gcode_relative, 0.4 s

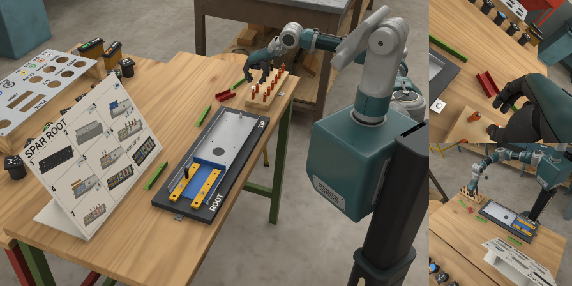R 663 -188 99, 2 2 -100, 86 51 3, 25, tips 15 27 124, 24 66 125, 6 67 125, -10 41 66, -21 39 59. Base. Camera -437 768 1013, 63 -44 -64, -58 -82 0

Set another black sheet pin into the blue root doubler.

G91 G1 X42.2 Y-74.9 Z-11.3 A0.0 B0.0 C0.0 S24.3
